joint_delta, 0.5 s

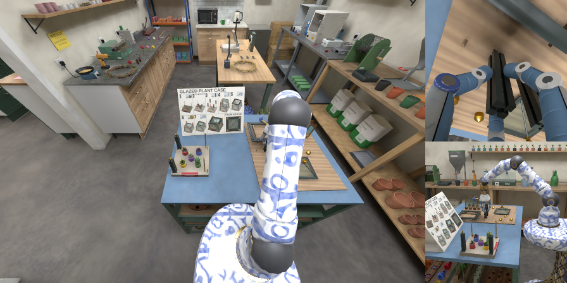R joints 6 39 -17 87 10 55 63, 556 -172 979, -1 -5 -100, 2 -100 5, 19, tips 0 -13 148, 17 9 148, -17 10 147. Torso joints 583. Base. Head 0 49. Camera 18 151 1605, 66 0 -75, 0 -100 0

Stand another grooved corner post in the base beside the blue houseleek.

R498488497493497518502482t500508495i486493492m514493492 B500500500 E499500
